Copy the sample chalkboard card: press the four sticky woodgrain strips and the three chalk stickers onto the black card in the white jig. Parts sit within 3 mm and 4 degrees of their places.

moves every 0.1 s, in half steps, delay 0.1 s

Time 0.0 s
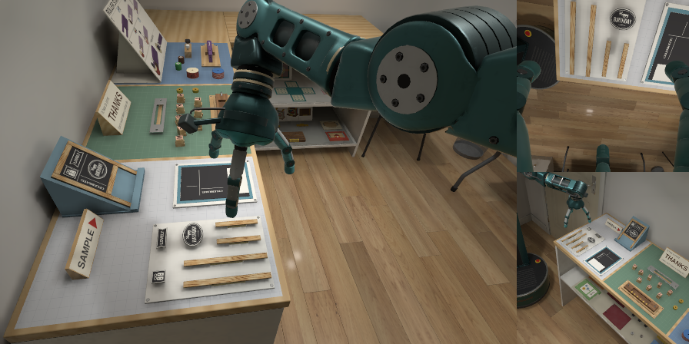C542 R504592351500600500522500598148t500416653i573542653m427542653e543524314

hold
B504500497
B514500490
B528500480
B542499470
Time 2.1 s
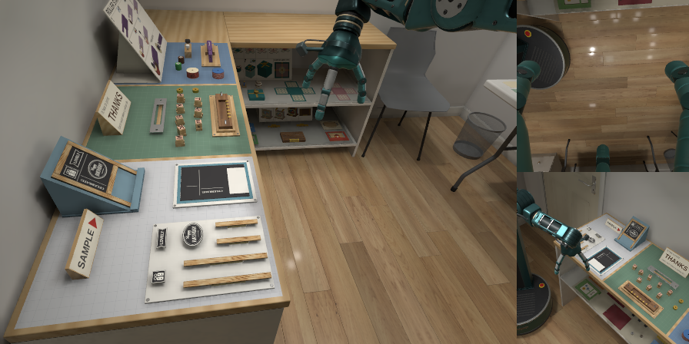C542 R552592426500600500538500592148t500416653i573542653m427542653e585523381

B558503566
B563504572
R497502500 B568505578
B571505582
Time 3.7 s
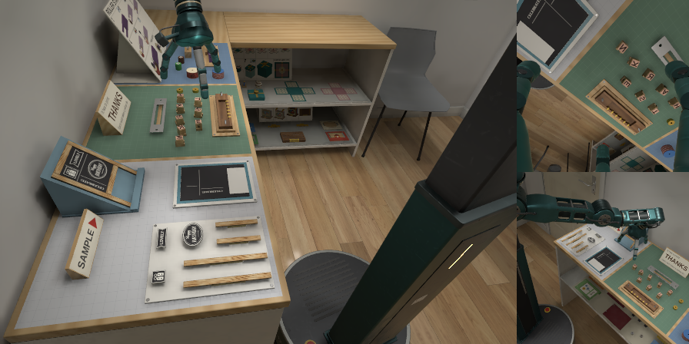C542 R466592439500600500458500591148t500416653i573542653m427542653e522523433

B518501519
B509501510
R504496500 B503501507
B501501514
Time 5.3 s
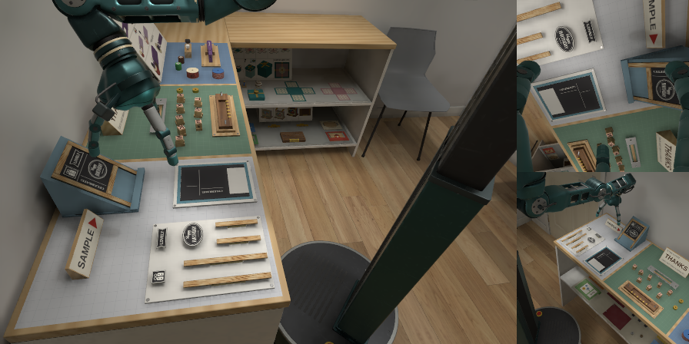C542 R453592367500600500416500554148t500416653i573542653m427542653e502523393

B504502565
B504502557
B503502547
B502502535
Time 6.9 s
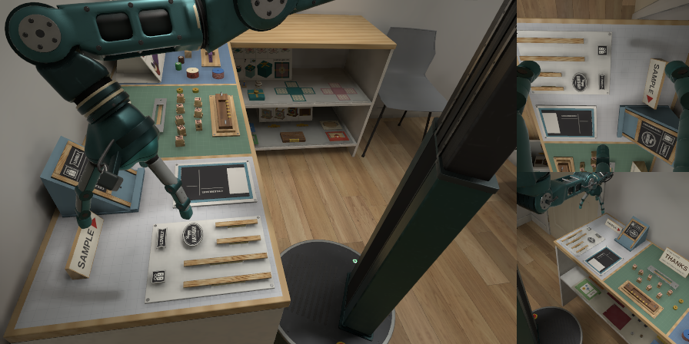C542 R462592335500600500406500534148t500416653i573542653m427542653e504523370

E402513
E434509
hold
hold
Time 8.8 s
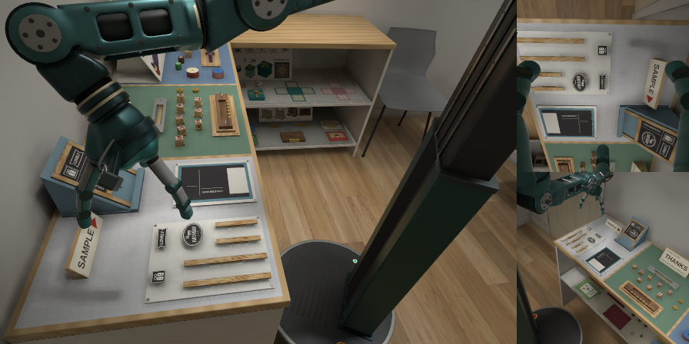C542 R462592335500600500406500534148t500416653i573542653m427542653e504523370

R493520495503512506500t500512500i490494500m510494500
R493526493505516509500t500511500i490494500m510494500
R497536494509522509500t500508500i491495500m509495500
R500544496511528509500t500505500i491495500m509495500
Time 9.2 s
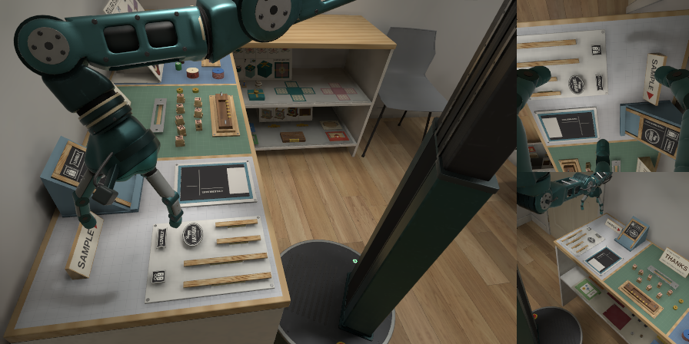C542 R461597334495600503410494543126t500428653i562536653m438536653e505527369

R510546501513530508500t500505500i491495500m509495500
R518546504513530506500t500506500i491495500m509495500
R520544502512532503500t500507500i491495500m509495500
R518542498507532505500t500508500i490494500m510494500
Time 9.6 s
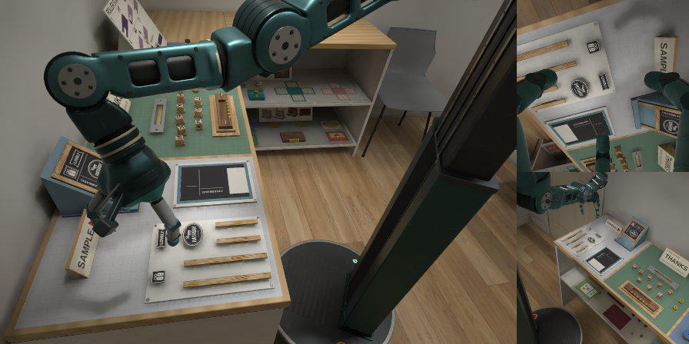C542 R463606335493599514421486560106t500435653i551530653m449530653e510538369

R518540498507532507500t500508500i490494500m510494500
R520540498505532507500t500508500i490494500m510494500
R522538499505532507500t500508500i490494500m510494500
R525536497503532506500t500508500i489494500m511494500
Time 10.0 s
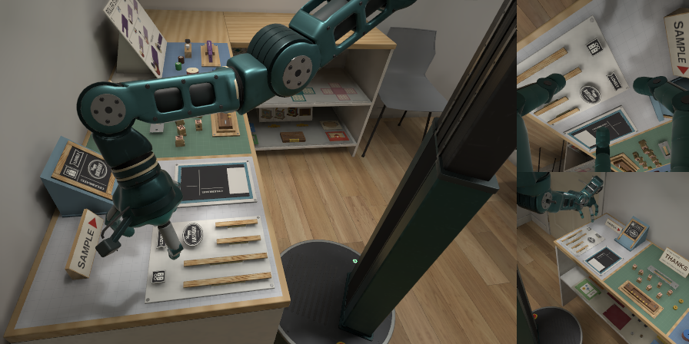C542 R467614335493598520438480576081t500445653i540523653m460523653e516547369

R521528492501534508500t500510500i489494500m511494500
R517520490499534508500t500512500i489494500m511494500
R518514488497532508500t500512500i489493500m511493500
R520512488495532505500t500513500i489493500m511493500
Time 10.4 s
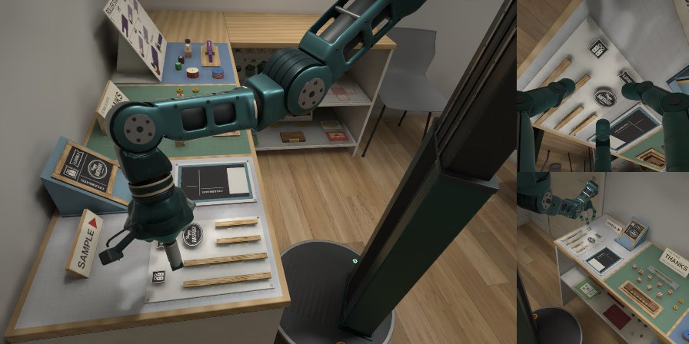C542 R471620333493597523458476588054t500458653i528516653m472516653e522556371

R524512487495532505500t500513499i490494499m510494499
R524514487493532505500t500513499i494497499m506497499
R528514487492532503500t500513500i497498500m503498500
R532514488492532501500t500502499i496498498m504498498
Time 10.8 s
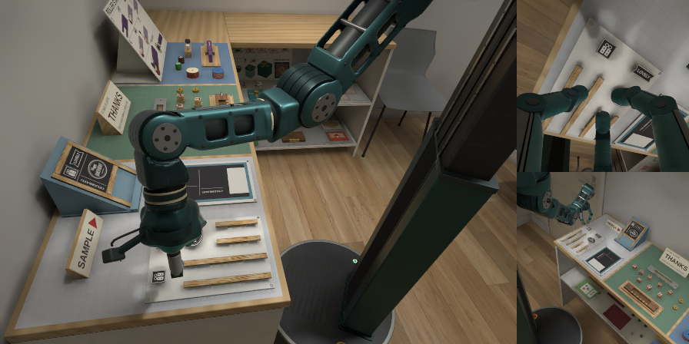C542 R476622330495598520480479596028t500474652i517510652m483510652e529563372

R535514490492532501500t500508496i486492493m514492493
R537516490490532501500t500503500i499500500m501500500
R541518493488532499500t500506499i496498498m504498498
R545520493488532497500t500510497i491495495m509495495
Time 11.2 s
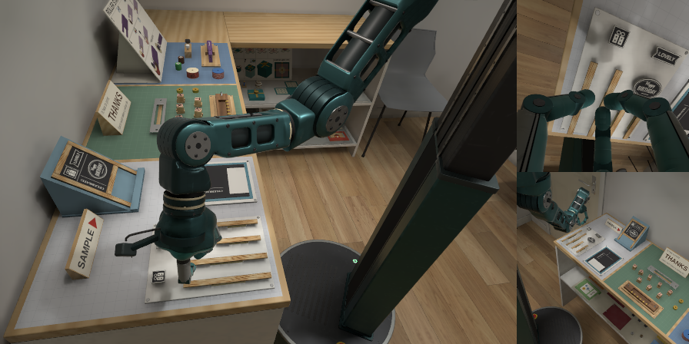C542 R483625328499599514503486599012t500481651i510506650m490506650e536570376

R551522496488532497500t500500501i505503502m495503502
R555524498489530495500t500500501i500500501m500500501
R552524504489526493500t500495503i509505504m491505504
R548522506491520493500i505503502m495503502
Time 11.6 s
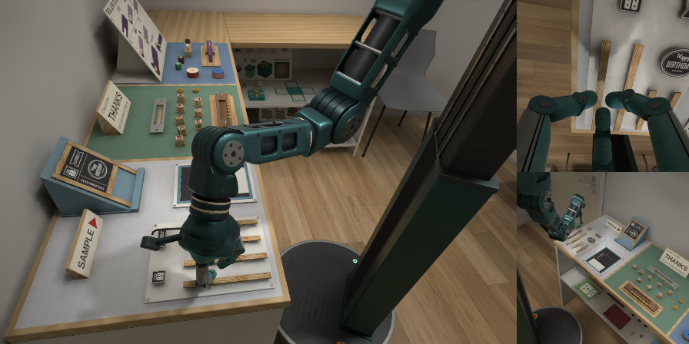C542 R494630327504600506524493597011t500484651i511506650m489506650e546577381

R537520509495516495500t500498501i505503502m495503502
R529518508498510496500
R519512508498506496500
R513510506
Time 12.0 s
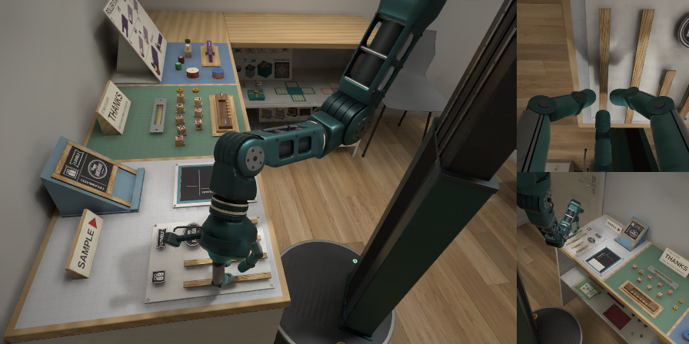C542 R501634329508600502534495594020t500482652i516509652m484509652e553581385

hold
R502502502
hold
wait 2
R498504500
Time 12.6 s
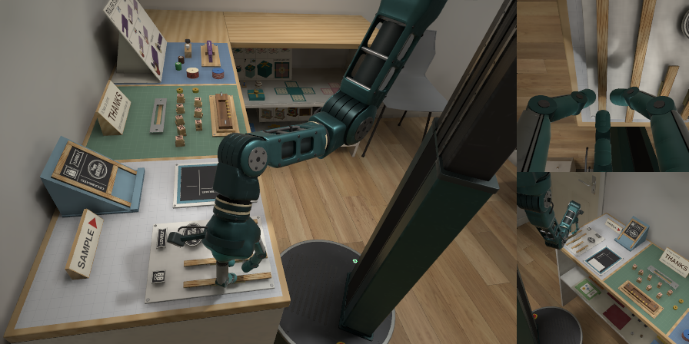C542 R502635329509600501534496594020t500481652i516509652m484509652e554582386

R498510500
R496512500502502498500
R496512500
R498510498
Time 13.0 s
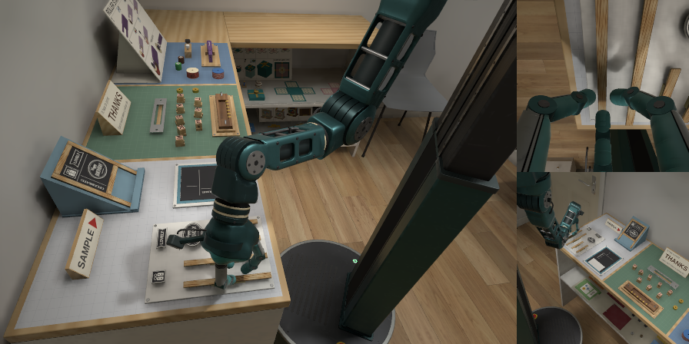C542 R502636329510599502535495594020t500481652i516509652m484509652e554582386

R500512500
R500510500
R500508500
R500508500
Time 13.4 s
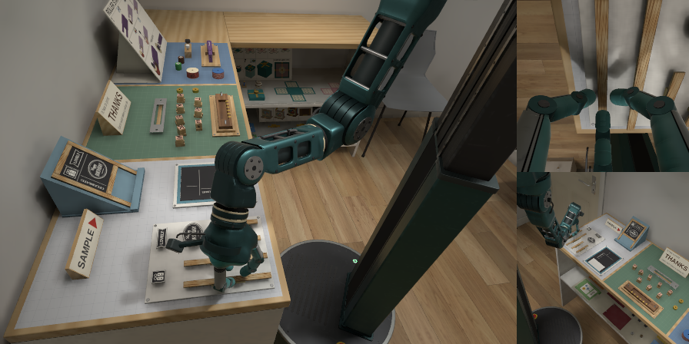C542 R501639329510599502535494594020t500481652i516509652m484509652e553582386

R500508500
R500508500
R500506500
R500506500
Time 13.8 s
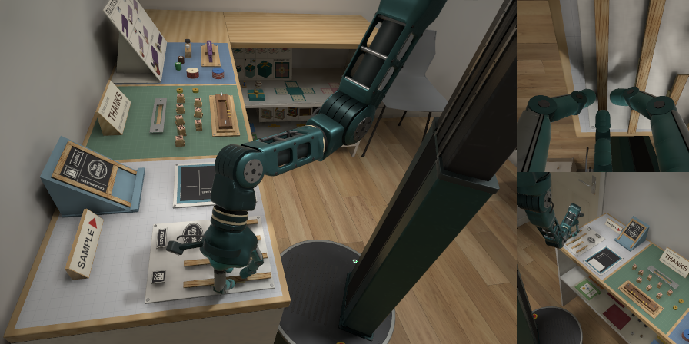C542 R501640329510599502535494594020t500481652i516509652m484509652e553582386

R500508500
R500508500
R500506500
R500506500
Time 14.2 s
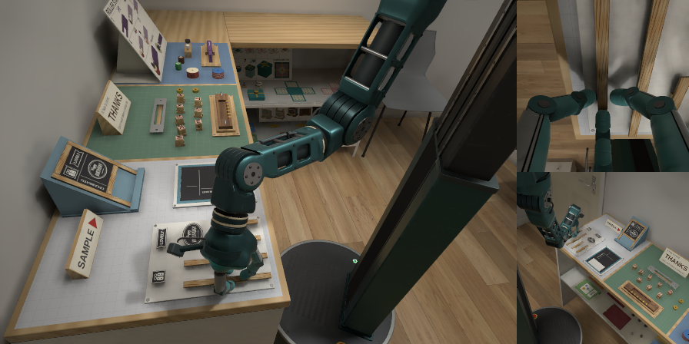C542 R501642329510599502535494594020t500481652i516509652m484509652e553582386

R500508500
R500500500
hold
hold
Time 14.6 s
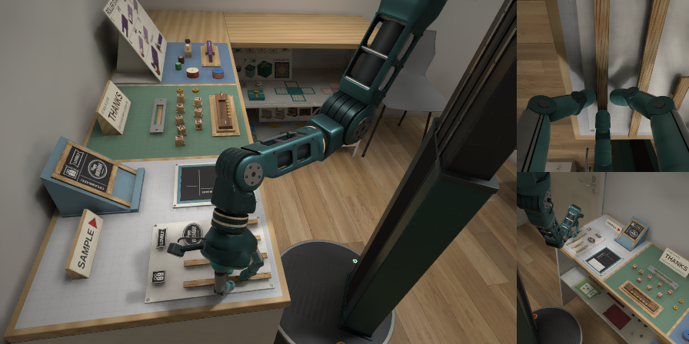C542 R502642329510599502535494594021t500481652i516509652m484509652e553581386

hold
hold
hold
hold
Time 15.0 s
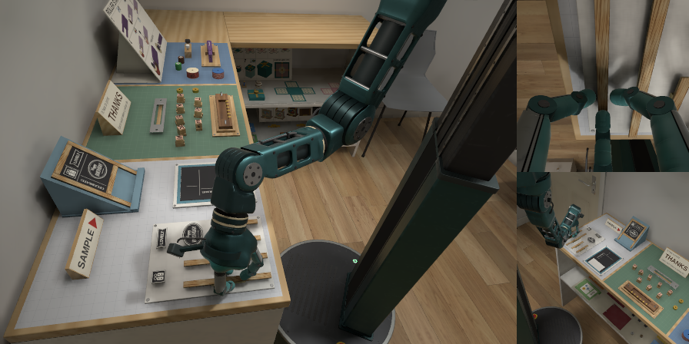C542 R501642329510599502535494594021t500481652i516509652m484509652e553582386

R500496500
R500490500
R502492500
R504498502
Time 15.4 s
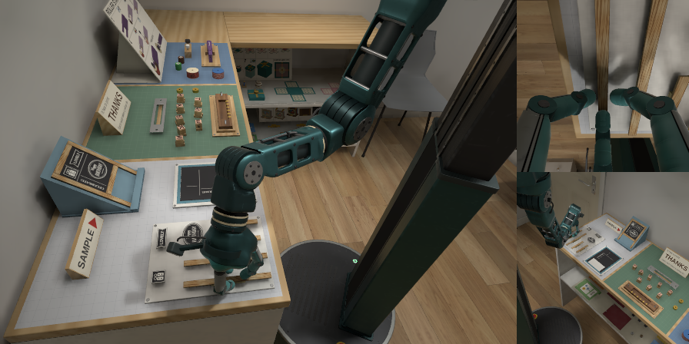C542 R501641329510599502535495594021t500481652i516509652m484509652e553582386

R504504502
R502506500
hold
R500504500
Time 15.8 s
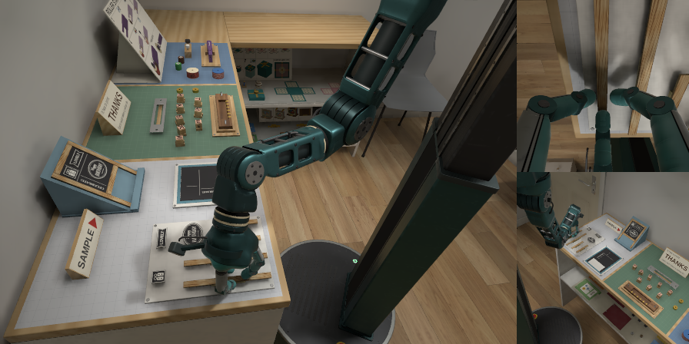C542 R502641329510599502535494594021t500481652i516509652m484509652e554582386

hold
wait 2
Rt500505500i496498500m504498500
hold
Ri496498500m504498500
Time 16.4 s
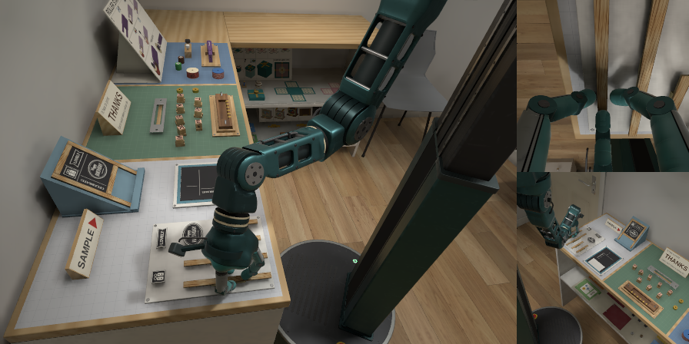C542 R502642329510599502535494594020t500482652i516509652m484509652e554582386

Rt500505500i496498500m504497500
Rt500504500i496498500m504497500
Rt500505500i496498500m505497500
Rt500505500i495497500m505497500
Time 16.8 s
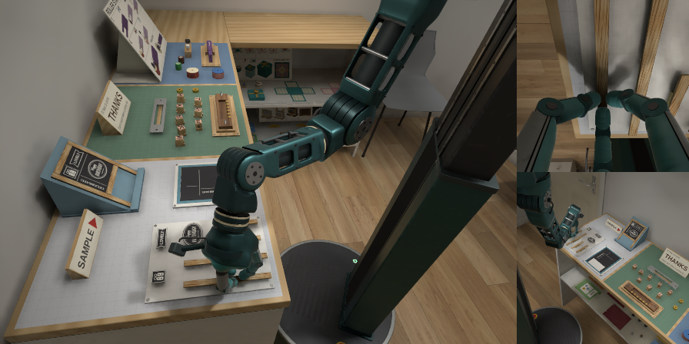C542 R502641329510599502535494594008t500489652i511506653m488507653e554582386

Rt500505500m505497500
Rt500499500i500500499m505497500
Rt500503498i495497497m503498498
Rt500504497i494496496m504498497
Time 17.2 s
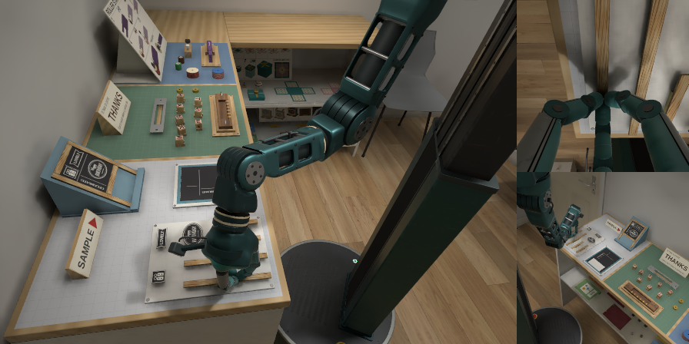C542 R502641329510599502535495594003t500491653i510506653m493504653e554582386

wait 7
R500500500
hold
R500494504
R497484508
R495474522
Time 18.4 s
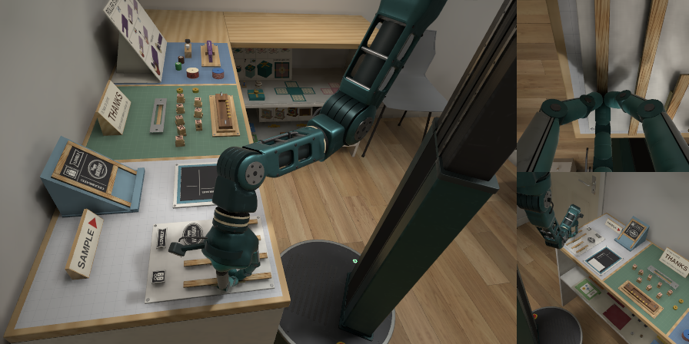C542 R502641329510599502535494594002t500490653i509505653m494503652e554582386

R491472539
R486474563
R480480582
R478486596500500500500
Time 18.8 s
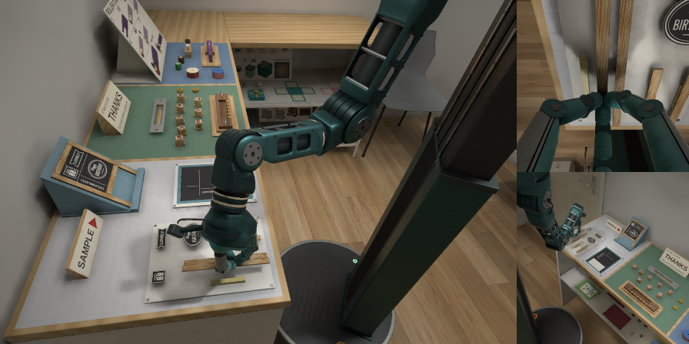C542 R500636337510600502535495594002t500490653i509505653m494503652e555583390

R478492600
R478498600
R478504600
R476506598
